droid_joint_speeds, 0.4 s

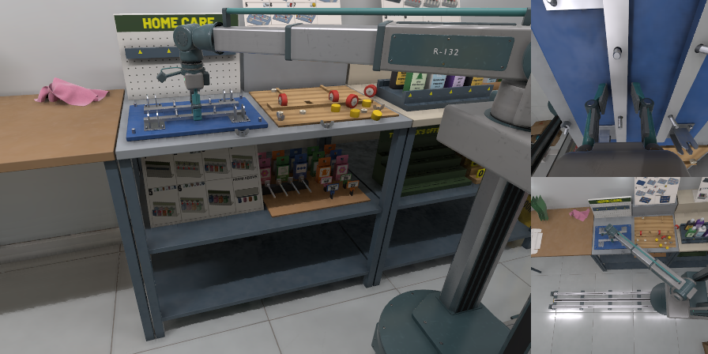R joints 42 88 195 197 0 -88 -45, 680 -572 834, 0 0 -100, 5 -100 0, 39. Torso joints 605. Base. Camera 744 518 1202, -23 -84 -49, -97 25 1

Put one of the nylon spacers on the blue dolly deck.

[0.06, 0.12, -0.026, -0.026, 0.00, -0.12, 0.40, 0.60, 0.000, 0.000, 0.000, 0.000]
